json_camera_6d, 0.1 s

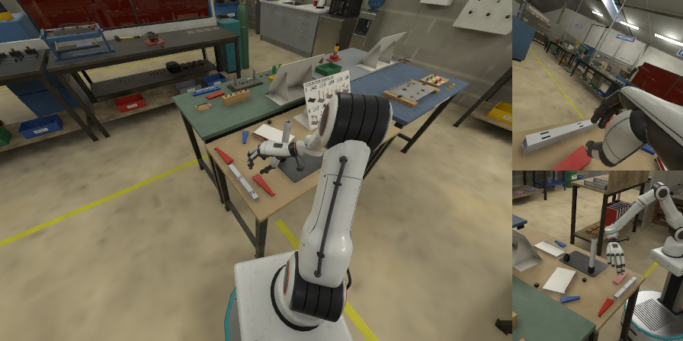R 6 -12 883, -45 57 69, -85 -51 -13, 39, tips 21 37 177, 34 96 178, 9 97 177, -14 57 94, -30 55 84. Base. Head -11 49. Camera 756, 0 -65 -76
{"arm": {"position": [0.006, -0.012, 0.883], "rotation": [-0.283, 0.644, -0.710, -0.849, -0.513, -0.127], "gripper": 0.039, "thumb": [0.021, 0.037, 0.177], "index": [0.034, 0.096, 0.178], "middle": [0.009, 0.097, 0.177], "ring": [-0.014, 0.057, 0.094], "little": [-0.030, 0.055, 0.084]}, "base": [0.000, 0.000, 0.000], "head": [-0.198, 0.860]}

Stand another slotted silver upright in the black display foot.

{"arm": {"position": [-0.014, -0.002, 0.885], "rotation": [-0.085, 0.747, -0.659, -0.935, -0.289, -0.207], "gripper": 0.038, "thumb": [0.021, 0.037, 0.177], "index": [0.034, 0.096, 0.178], "middle": [0.009, 0.097, 0.177], "ring": [-0.014, 0.057, 0.094], "little": [-0.030, 0.055, 0.084]}, "base": [0.000, 0.000, 0.000], "head": [-0.198, 0.860]}
